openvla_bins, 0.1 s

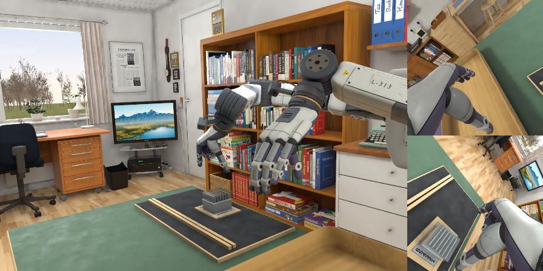R 28 95 1001, 18 95 27, -69 -8 72, 74, tips 18 -15 122, 15 106 124, 6 43 74, -10 41 66, -21 39 60. L 140 83 608, 4 99 14, 82 -12 57, 96, tips 15 12 123, 21 -106 124, 4 -106 125, -13 -107 122, -28 -104 102. Camera 382, -4 -99 -14

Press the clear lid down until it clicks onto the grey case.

132 123 126 124 114 129 190 128 128 128 128 128 128 128 128 128 128 128 128 128 128 128 128 128 128 128 128 128 255 128 128 128 128 128 128 128 128 128 128 128 128 128 128 128
